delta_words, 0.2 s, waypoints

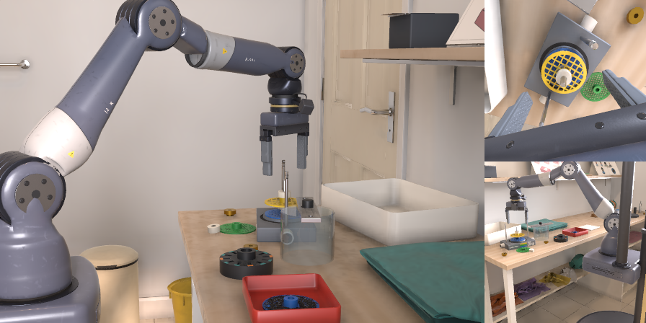R 93 243 1396, 1 100 0, -70 0 -71, 102. Camera 391, 0 16 99, 100 0 0

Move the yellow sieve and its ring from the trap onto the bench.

R left 2 down 2 away 8 tipaway 0
